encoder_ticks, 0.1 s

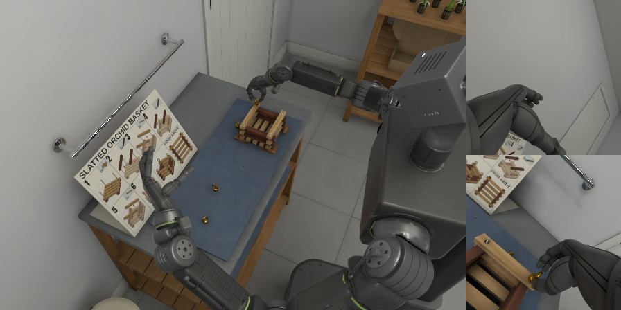R joints 10 50 0 80 50 -55 1, 525 -503 137, 2 2 -100, 99 -13 2, 19, tips 12 22 105, 20 53 106, 5 56 106, -9 36 47, -18 35 43. L joints 33 23 -6 100 104 -45 29, 568 115 510, -7 -99 15, -95 2 -30, 81, tips 13 10 103, 18 -89 104, 3 -89 105, -11 -90 102, -24 -88 86. Torso joints 803. Base. Camera 280 551 1195, 19 -57 -80, -95 -30 0
2165,2617,2044,2961,2615,1417,2055,19,12,22,105,20,53,106,5,56,106,-9,36,47,-18,35,43,2421,2305,1981,3184,3228,1540,2381,81,13,10,103,18,-89,104,3,-89,105,-11,-90,102,-24,-88,86,803,0,0,2048

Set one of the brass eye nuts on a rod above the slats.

2221,2625,2018,2972,2639,1370,2031,40,12,12,104,20,64,106,5,68,105,-9,35,52,-18,33,48,2422,2305,1981,3183,3228,1540,2381,81,13,10,103,18,-89,104,3,-89,105,-11,-90,102,-24,-88,86,803,0,0,2048
